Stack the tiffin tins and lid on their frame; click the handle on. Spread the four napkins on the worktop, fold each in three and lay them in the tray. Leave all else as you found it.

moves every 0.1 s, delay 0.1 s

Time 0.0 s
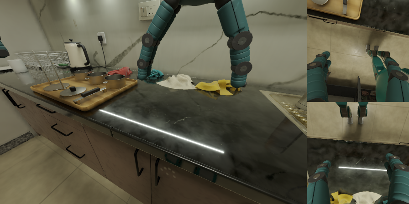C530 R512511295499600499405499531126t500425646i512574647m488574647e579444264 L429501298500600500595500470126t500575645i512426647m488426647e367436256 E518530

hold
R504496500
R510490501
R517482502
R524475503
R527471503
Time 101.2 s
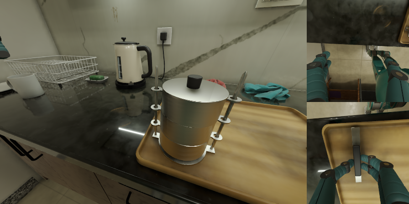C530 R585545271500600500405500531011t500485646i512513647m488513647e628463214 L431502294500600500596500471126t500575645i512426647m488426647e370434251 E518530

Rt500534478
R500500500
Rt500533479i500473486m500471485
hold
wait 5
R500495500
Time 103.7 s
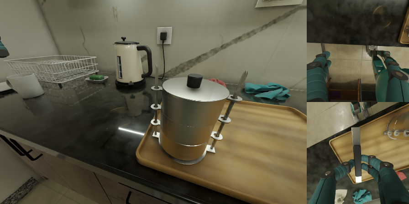C530 R572506276500600501421500561009t500486645i512513646m488513647e623447221 L431501294500600500596500471126t500575645i512426647m488426647e370435251 E518530

R483477506500513500500
R482479507500512500500
R482485506500512500500e488488513
R482490506500512501500
R481495505500512501500
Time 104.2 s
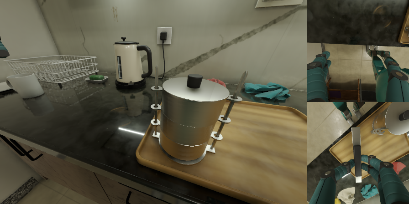C530 R561494280501600500440500580009t500486645i512513646m488513647e616441229 L431501294500600500596500471126t500575645i512426647m488426647e370435251 E518530

R481498505500512500500
R481498506500512500500
R481497506500512500500
R481497505501512500500
R481498505501512500500
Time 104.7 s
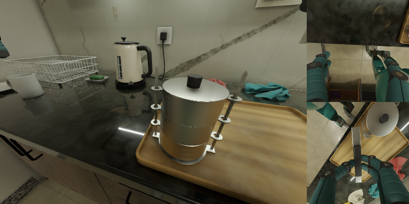C530 R550492283500600500460500592009t500486645i512513646m488513647e610438237 L431501294500600500596500471126t500575645i512426647m488426647e370435251 E518530

R481498505500512500500
R481498505500512501500
R481498505500512501500
R482498506500512500500
R481498506500512500500e484492510
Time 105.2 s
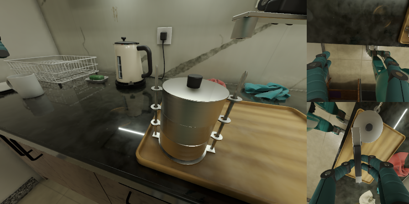C530 R541492285500600500480500598009t500486645i512513646m488512647e603436244 L431501294500600500596500471126t500575645i512426647m488426647e370435251 E518530

R481498505500512500500
R481497505501512500500
R481498505501512500500t500532480i500472485
R481497505500512500500
R481498505500512501500
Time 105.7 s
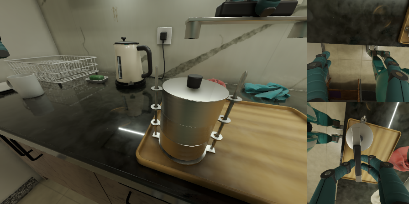C530 R529490289500600500506500600009t500486645i512513646m488513647e594432249 L431501294500600500596500471126t500575645i512426647m488426647e370434251 E518530

R481498506500512501500
R482498506500512500500
R484503504500510500500
R487509503501508500500
R492514503501505500500
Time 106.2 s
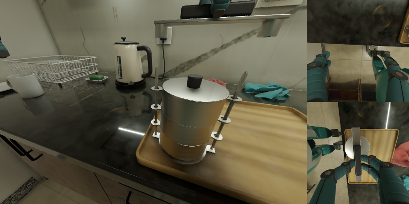C530 R519491291500600500527500596009t500486645i512513646m488513647e585431254 L431501294500600500596500471126t500575645i512426647m488426647e370434251 E518530

R496517502500502500500
R499516500
R500512499e501503501
R500507500e500500499
R500502500 Le499502501
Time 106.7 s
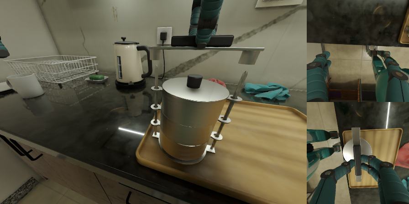C530 R518498292500600500530500595009t500486645i512513646m488513647e583434256 L431501294500600500596500471126t500575645i512426647m488426647e370435251 E518530

hold
hold
hold
hold
hold
R501500500
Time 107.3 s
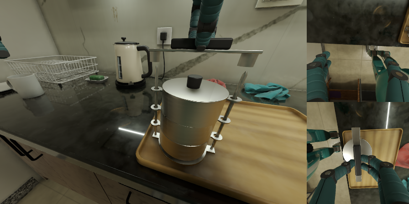C530 R518499292500600500530500595009t500486645i512513646m488513647e583434256 L431501293500600500596500471126t500575645i512426647m488426647e370435251 E518530

R501501500
R501501499
R501502499
R501502499
R501503499
R501504500
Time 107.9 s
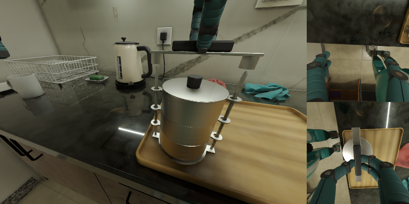C530 R518500292500600500530500595009t500486645i512513646m488513647e584435256 L431502294500600500596500471126t500575645i512426647m488426647e370435251 E518530

R501504500
R500503500
R500503500
R500504500
R500504500
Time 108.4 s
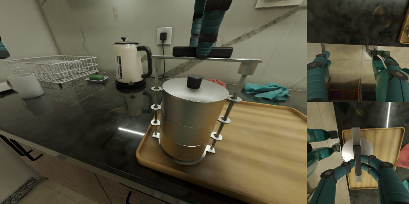C530 R519502291500600500530500595009t500486645i512513646m488513647e584436256 L431502294500600500596500471126t500575645i512426647m488426647e370435251 E518530

R500504500
R500503500
R500503500
R500504500
R500504500
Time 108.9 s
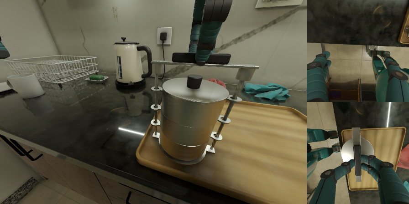C530 R519503291500600500530500595009t500486645i512513646m488513647e584437257 L431502294500600500596500471126t500575645i512426647m488426647e370435251 E518530

R500504501
R500499501
hold
hold
hold
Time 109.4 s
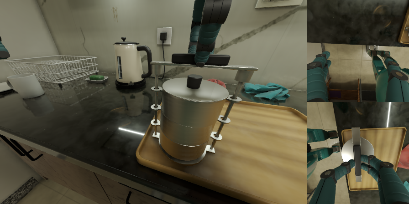C530 R518504291500600500530500595009t500486645i512512646m488512647e584437257 L431502294500600500596500471126t500575645i512426647m488426647e370435251 E518530

hold
hold
R501499501t500537476i500468481m500467481
R501500501t500539473i500466479m500465479
R500501501
R500502500
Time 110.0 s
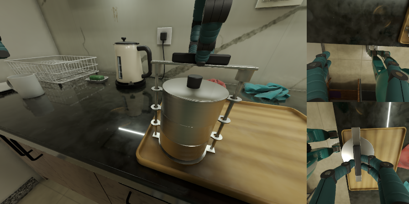C530 R519504291500600500530500595009t500486645i512512646m488512647e584437257 L431501294500600500596500471126t500575645i512426647m488426647e370435251 E518530

R500502500
R500503501
R500503501
R501503501
R501504501
R501505501
hold
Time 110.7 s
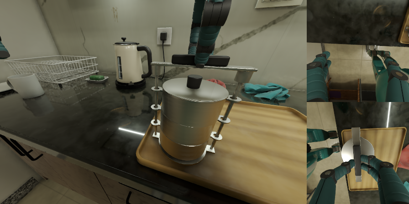C530 R519504291500600500530500595009t500486645i512512646m488512646e584437257 L431502294500600500596500471126t500575645i512426647m488426647e370435251 E518530

R501506501
R501507501
hold
R501508501
R501509501
Rt500540470i500468481
R501510501
R501511501
R501511501
R500511501
hold
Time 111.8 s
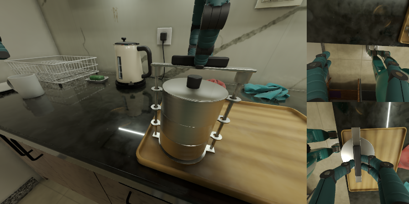C530 R519505292500600501530499595009t500486644i512512646m488512646e584438257 L431502294500600500596500471126t500575645i512426647m488426647e370435251 E518530

hold
R501508501
R501506501
R501504501
R500501501
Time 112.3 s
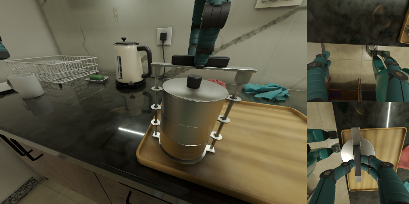C530 R518505292500600500530500595009t500486644i512512645m488512646e584438257 L431502294500600500596500471126t500575645i512426647m488426647e370435251 E518530

R500500501
R500499501
R500497501
R500496500
R500495500
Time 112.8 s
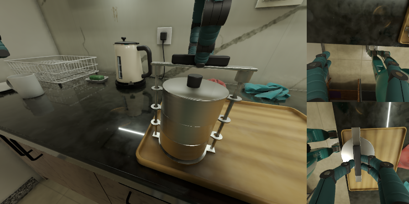C530 R519504291500600500530500595009t500486644i512512646m488512646e584437257 L431501294500600500596500471126t500575645i512426647m488426647e370436251 E518530

R500494500
hold
hold
hold
hold
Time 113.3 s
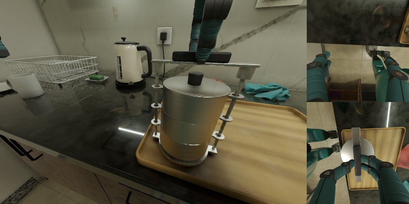C530 R519503292500600500530500595009t500486644i512512646m488512646e584437257 L431501294500600500596500471126t500575645i512426647m488426647e370436251 E518530

hold
hold
hold
hold
hold
